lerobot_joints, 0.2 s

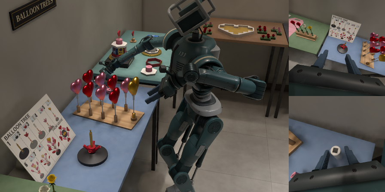R joints 39 67 -73 52 -15 21 -87, 524 -584 37, 76 10 -64, 13 -99 0, 48. L joints 59 112 -37 114 -57 57 -16, 402 423 483, 72 -32 -62, -41 -91 0, 55. Torso joints 436. Base. Camera 740 1610 1217, -22 -83 -51, -97 25 1
{"right_j1.pos": 38.8, "right_j2.pos": 66.8, "right_j3.pos": -73.0, "right_j4.pos": 52.2, "right_j5.pos": -14.8, "right_j6.pos": 21.4, "right_j7.pos": -87.0, "right_grip.pos": 44, "left_j1.pos": 59.0, "left_j2.pos": 111.6, "left_j3.pos": -36.6, "left_j4.pos": 113.5, "left_j5.pos": -56.7, "left_j6.pos": 57.1, "left_j7.pos": -15.7, "left_grip.pos": 50, "t1.pos": 435.6, "forward.pos": 0.0, "left.pos": 0.0, "turn_left.pos": 0.0}

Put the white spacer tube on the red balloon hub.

{"right_j1.pos": 38.8, "right_j2.pos": 66.8, "right_j3.pos": -73.0, "right_j4.pos": 52.2, "right_j5.pos": -14.8, "right_j6.pos": 21.5, "right_j7.pos": -87.0, "right_grip.pos": 19, "left_j1.pos": 59.0, "left_j2.pos": 111.6, "left_j3.pos": -36.6, "left_j4.pos": 113.5, "left_j5.pos": -56.7, "left_j6.pos": 57.1, "left_j7.pos": -15.7, "left_grip.pos": 50, "t1.pos": 435.6, "forward.pos": 0.0, "left.pos": 0.2, "turn_left.pos": 0.0}
